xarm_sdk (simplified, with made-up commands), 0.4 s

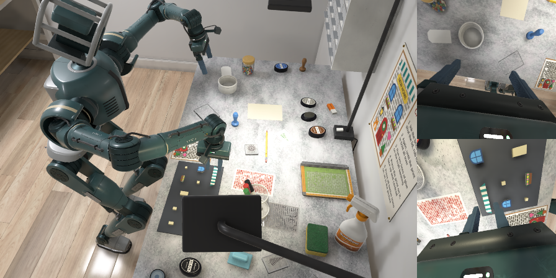R 523 -158 76, -1 0 -100, -100 1 1, 31. L 414 312 183, 27 0 -96, 0 -100 0, 110. Base. Camera 663 -948 1086, -13 67 -73, 98 18 -2
right.set_servo_cartesian([522.7, -158.0, 75.6, 179.3, 0.1, -90.6])
right.set_gripper_position(240)
left.set_servo_cartesian([414.3, 312.0, 183.2, -180.0, -15.6, 0.1])
left.set_gripper_position(850)
base.move(0.0, 0.0, 0.0)

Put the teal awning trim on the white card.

right.set_servo_cartesian([523.7, -157.9, 70.1, 179.6, -0.2, -90.8])
left.set_servo_cartesian([414.3, 312.2, 183.2, -180.0, -15.6, 0.1])
base.move(0.0, -0.1, 0.0)
